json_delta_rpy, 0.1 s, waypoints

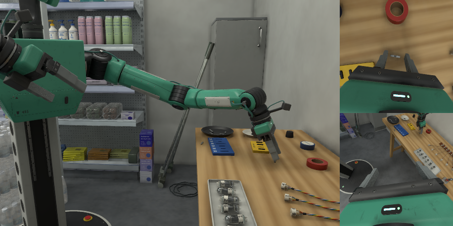R 589 -83 290, -8 79 -61, 92 30 27, 110. L 776 559 29, 41 17 -90, 39 -92 0, 48. Camera 1199 -287 381, -74 63 -23, 65 76 0

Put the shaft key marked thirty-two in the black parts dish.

{"right": {"position": {"x": 0.0, "y": -0.3, "z": 0.1}, "rotation": {"roll": 0.1, "pitch": 0.0, "yaw": 0.0}}, "left": {"position": {"x": 0.3, "y": -0.2, "z": -3.4}, "rotation": {"roll": 0.2, "pitch": -0.2, "yaw": -0.8}}}
